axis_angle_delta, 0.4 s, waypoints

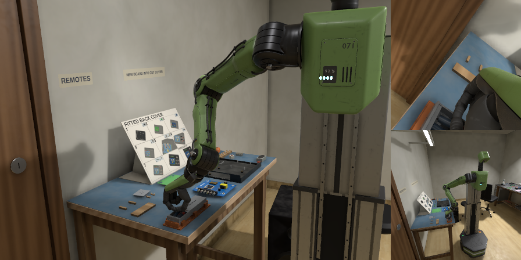R 131 -464 34, 0 0 -100, -1 -100 0, 0, tips 18 40 106, 20 51 107, 6 43 71, -10 41 63. Base. Camera 973 80 534, -85 -47 -22, -48 88 -3

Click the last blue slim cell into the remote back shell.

position: 0.0 0.0 -0.4; rotation: 0.37 -0.67 -0.64 0.2; thumb: 0.1 0.2 -0.1; index: 0.0 -0.2 -0.1; middle: 0.0 0.0 -0.2; ring: 0.0 0.0 -0.1
base: 0.0 0.0 0.0
